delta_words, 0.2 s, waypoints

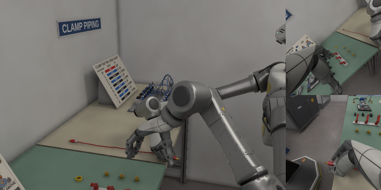R 116 606 984, 56 83 7, -33 29 -90, 12, tips 15 30 134, 16 71 135, 7 47 80, -11 43 71. L 24 417 678, 0 100 0, 89 0 -45, 104, tips 9 10 133, 25 -112 135, 7 -113 135, -11 -113 131. Base. Camera 1469, 0 32 95, 100 1 0

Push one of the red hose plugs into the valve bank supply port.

R down 1 away 1 tipaway 1 close 6t501504500i501495500m500500500r500499500 L right 0 B500500500
